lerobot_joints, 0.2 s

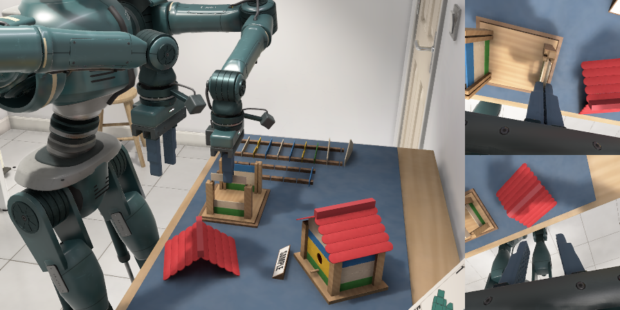R joints 126 54 -120 126 -72 79 -115, 356 -211 1079, 0 0 -100, 0 -100 0, 40. L joints 94 12 -106 99 -88 75 96, 396 -10 960, 0 0 -100, 16 -99 0, 1. Torso joints 454. Base. Camera 813 -945 1513, -36 82 -44, 92 39 -1
{"right_j1.pos": 126.5, "right_j2.pos": 54.1, "right_j3.pos": -119.6, "right_j4.pos": 126.0, "right_j5.pos": -72.5, "right_j6.pos": 79.3, "right_j7.pos": -115.2, "right_grip.pos": 36, "left_j1.pos": 94.4, "left_j2.pos": 12.4, "left_j3.pos": -105.9, "left_j4.pos": 99.4, "left_j5.pos": -88.1, "left_j6.pos": 74.8, "left_j7.pos": 95.5, "left_grip.pos": 1, "t1.pos": 454.0, "forward.pos": 0.0, "left.pos": 0.0, "turn_left.pos": 0.0}

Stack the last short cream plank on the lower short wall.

{"right_j1.pos": 126.5, "right_j2.pos": 54.1, "right_j3.pos": -119.6, "right_j4.pos": 126.0, "right_j5.pos": -72.5, "right_j6.pos": 79.3, "right_j7.pos": -115.2, "right_grip.pos": 36, "left_j1.pos": 94.2, "left_j2.pos": 12.6, "left_j3.pos": -106.0, "left_j4.pos": 99.3, "left_j5.pos": -88.3, "left_j6.pos": 74.6, "left_j7.pos": 95.3, "left_grip.pos": 0, "t1.pos": 454.0, "forward.pos": -0.1, "left.pos": 0.1, "turn_left.pos": 0.0}
